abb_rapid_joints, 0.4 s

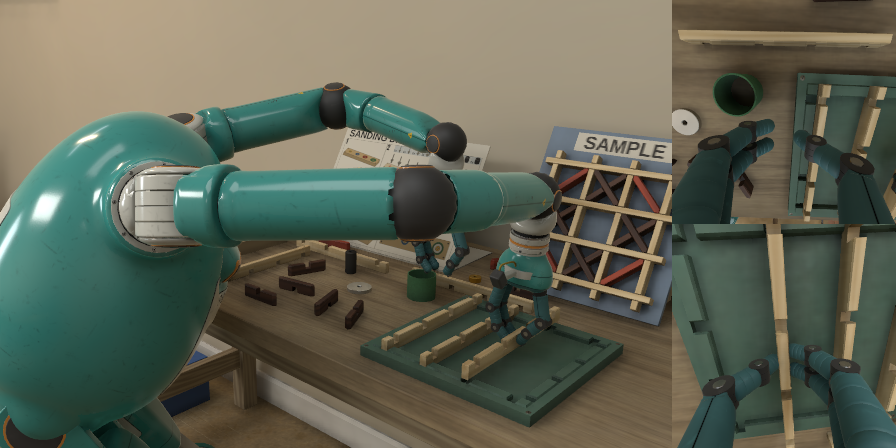R joints 114 57 -87 75 103 -79 -84, 609 -191 830, -3 7 -100, -57 82 7, 6, tips 0 -12 145, 12 11 146, -12 11 146. L joints 125 42 -89 81 -76 82 9, 554 32 872, -1 1 -100, 57 -82 -1, 21, tips 0 19 145, 12 -18 147, -12 -19 147. Torso joints 376. Base. Camera 128 -1171 1320, 18 94 -28, 98 -18 0
T_ROB_R: MoveAbsJ [113.5,57.5,-86.7,75.0,103.2,-79.5,-83.6], vmax, fine, tool0;
T_ROB_R: g_MoveTo 5.8;
T_ROB_R: Set_thumb [0.0,-11.9,144.6];
T_ROB_R: Set_index [11.5,10.8,146.3];
T_ROB_R: Set_middle [-11.5,11.1,146.3];
T_ROB_L: MoveAbsJ [124.8,41.8,-89.4,81.2,-76.1,81.9,9.4], vmax, fine, tool0;
T_ROB_L: g_MoveTo 20.7;
T_ROB_L: Set_thumb [0.0,19.4,145.1];
T_ROB_L: Set_index [11.5,-18.3,146.6];
T_ROB_L: Set_middle [-11.5,-18.5,147.0];
Set_torso [376.5];
Set_base [0.0,0.0,0.0];

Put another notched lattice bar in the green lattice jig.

T_ROB_R: MoveAbsJ [112.4,57.0,-86.9,74.8,102.6,-78.8,-83.7], vmax, fine, tool0;
T_ROB_R: g_MoveTo 0.0;
T_ROB_R: Set_thumb [0.0,10.9,132.9];
T_ROB_R: Set_index [11.5,-9.1,136.4];
T_ROB_R: Set_middle [-11.5,-10.4,135.7];
T_ROB_L: g_MoveTo 20.9;
T_ROB_L: Set_thumb [0.0,19.5,145.1];
T_ROB_L: Set_index [11.5,-18.2,146.9];
T_ROB_L: Set_middle [-11.5,-18.1,146.6];
Set_base [0.1,-0.1,0.0];
